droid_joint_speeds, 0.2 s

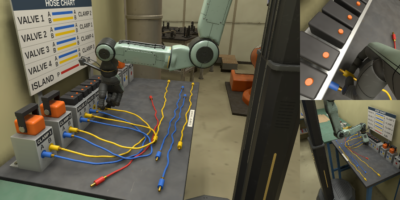R joints -8 4 94 -13 -96 105, 521 40 40, 12 41 -90, -9 -90 -42, 1, tips 23 42 128, 24 69 131, 8 54 76, -14 52 67. Torso joints 830. Base. Camera 154 866 462, 19 -90 -39, -98 -21 0

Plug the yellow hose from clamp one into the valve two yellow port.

[0.00, -0.18, 0.16, -0.04, 0.43, -0.25, 1.00, 0.000, 0.000, 0.000, 0.000, 0.000, 0.000, 0.000, 0.000, 0.000, 0.000, 0.000, 0.000, 0.000, 0.000, 0.000, 0.00]
